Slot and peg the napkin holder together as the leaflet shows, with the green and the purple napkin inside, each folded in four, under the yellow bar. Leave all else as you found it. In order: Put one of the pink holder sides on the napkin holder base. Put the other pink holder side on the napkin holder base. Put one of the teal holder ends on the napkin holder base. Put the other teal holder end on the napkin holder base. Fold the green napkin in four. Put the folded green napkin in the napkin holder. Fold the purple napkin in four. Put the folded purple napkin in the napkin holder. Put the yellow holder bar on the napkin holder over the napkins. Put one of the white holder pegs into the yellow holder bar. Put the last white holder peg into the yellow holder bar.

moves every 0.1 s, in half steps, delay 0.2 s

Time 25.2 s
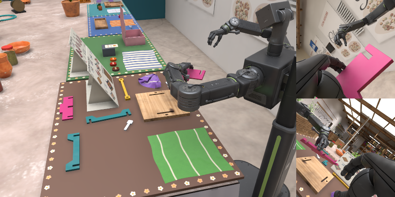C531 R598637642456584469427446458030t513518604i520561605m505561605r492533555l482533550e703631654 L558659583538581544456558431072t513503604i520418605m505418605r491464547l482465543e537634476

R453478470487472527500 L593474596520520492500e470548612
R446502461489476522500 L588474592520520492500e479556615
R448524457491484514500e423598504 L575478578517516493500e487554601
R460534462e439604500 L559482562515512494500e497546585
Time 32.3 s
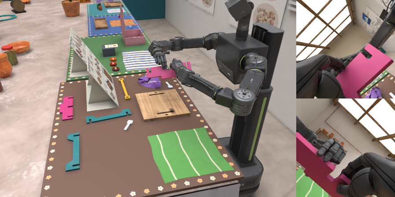C531 R519650580516570431508429430007t513529605i520549606m506548606r492534556l482532550e547653687 L536652578485570569516571431072t512503604i519419605m505418605r491464547l482465543e599646482

Rr500500498l501500498
Rm499491496r500500498
Rr500500498l500500498
hold
Ri499494498r500500498l500500498 Lt501484501i500509501m500508500
Lt501500500i500500501m500501500
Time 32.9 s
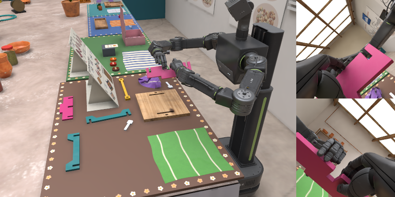C531 R519650580516570431508429430005t513530604i520549605m505548605r492533551l483533546e547653687 L536652578485570569516571431072t512503604i519419605m505418605r491464547l482465543e599646482

Lt500501500i500499500m500499500
Rr500501498l500501499 Lt500501500i500499500m500498500
Lt500501501i500498500m500498500
Lt500501500i500497500m500497500
Lt500504499i500494499m500494500r500501503l500501503
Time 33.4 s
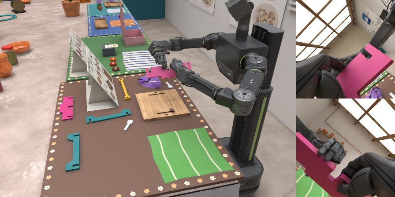C531 R519650580516570431508429430005t513530604i520549605m504548605r492534549l482533544e547653687 L536652578485570569516571431077t512506604i520417605m505416605r491464547l482465543e599646482

Li500496499m500495500
Lr500502506l501502505
Lr500500503l500500503
Lt501501500r500500503
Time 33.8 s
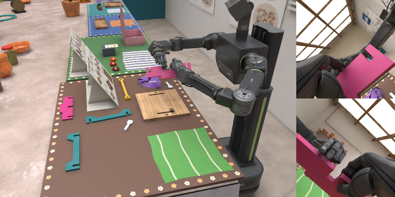C531 R519650580516570431508429430005t513530604i520549605m504548605r492534548l482534544e547653687 L536652578485570569516571431080t512510603i520411604m505411605r491465550l481466545e599646482

Lr500500502l500500501
hold
hold
Lr500500501l501500501
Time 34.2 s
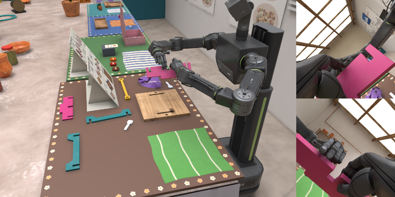C531 R519650580516570431508429430005t513530604i520549605m504548605r492534548l482534544e547653687 L536652578485570569516571431080t513511603i520411604m505411605r491466554l481466548e599646482

hold
Le497512504
Ll500501501
L502498499r500501501
Le499514503
L506488490
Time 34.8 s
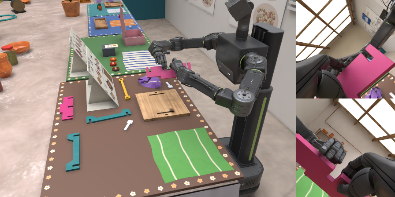C531 R519650580516570431508429430005t513530604i520549605m504548605r492534548l482534544e547653687 L536652578485570569516571431080t513511603i520411604m505411605r491466555l482467550e599647482

L510470472e516504492
L512458449496496497500
L512458428489488492500
R501504493505500502500 L510472420481480490500
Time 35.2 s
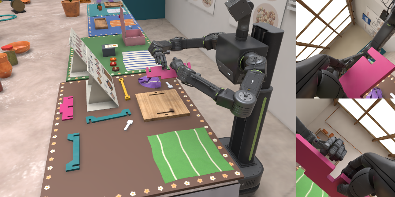C531 R519650580516570431508429430005t513530604i520549605m504548605r492534548l482534544e547653687 L537649575484571569516571431080t513511603i520411604m505411605r491467556l482467550e600648481

R500514482513500504500e487480484 L505492423475474486500
R497526468522498507500e477466469 L502508429472470485500
R495534455531498508500e472460456 L499514433471470483500
R495540446537498510500t501514495i498493498r499501499l500501499e467456441 L499516433471470483500
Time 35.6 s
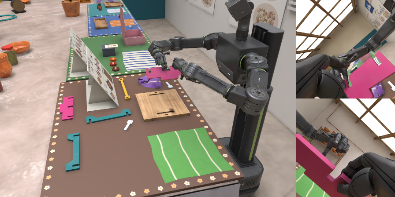C531 R519653578515575435510434426005t513530604i520549605m504548605r492534548l482534544e546650685 L538646560481580556531559426080t513511603i520411604m505410605r491467556l482467550e611640476

R495544442540498513500 L500516435471470483500
R495546442542498512500 L502516434471468483500
R494544440542498512500 L500516435471468483500
R495544442542498512500r500501500 L500516435471470483500
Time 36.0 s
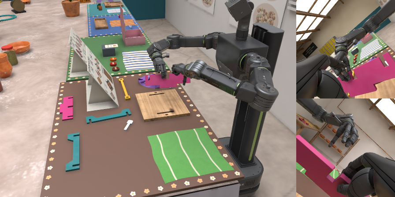C531 R517661568512588455515453413005t513530604i519549605m504547605r491535547l482535543e540643674 L537649547481590538551542425080t513511603i520411604m505410605r491467556l482467550e617635473

R495546442541498515500 L499516437472470485500
R493548443541498515500 L498514445473474487500
R495550442540498513500e494464393 L499510455477478490500
R495556446537498510500 L500506470485484492500
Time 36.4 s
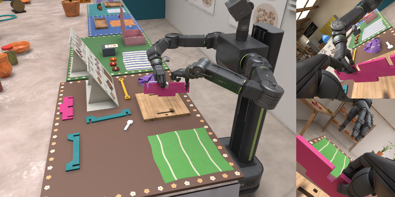C531 R516669560507597476519475405005t513530604i519549605m504547605r491536547l482535543e537638662 L537652536484596522565527429080t513511603i520411604m505410605r491467556l482467550e620633473

R496564457531498508500 L502502486491492496500
R499566471522498507500
R500562487
R503546496
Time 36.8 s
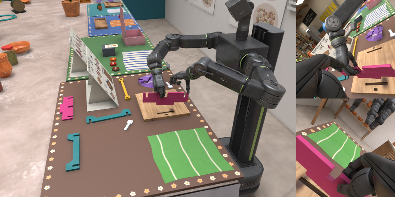C531 R515679551502600497521497402005t513530604i519549605m504547605r491536547l482535543e537634645 L537654531487598512572518433080t513511603i520411604m505410605r491467556l482467550e621631473

R503526501 L502498504
R504510503
hold
hold
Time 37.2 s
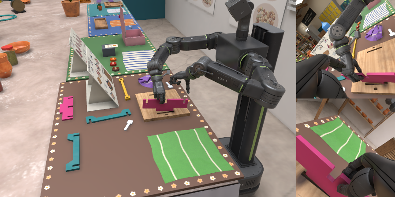C531 R515687550500600500521500402005t513530604i519549605m504547605r491536547l482535543e537637640 L537654531487598512572517433080t513511603i520411604m505410605r491467556l482467550e621631473

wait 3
R500496504 L502498504
R501496506
hold
hold
